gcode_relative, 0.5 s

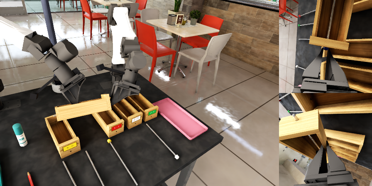R 338 -1 946, 52 42 -74, -83 3 -56, 6. L 378 135 951, 47 -48 -74, -84 3 -55, 12. Camera 922 -90 1402, -70 45 -56, 49 87 9

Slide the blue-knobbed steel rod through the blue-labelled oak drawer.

T1 G91 G1 X1.0 Y4.0 Z1.9 A1.0 B-0.3 C0.3 S0.0
T2 G91 G1 X-2.9 Y1.7 Z0.5 A-0.8 B0.4 C-1.0 S28.5
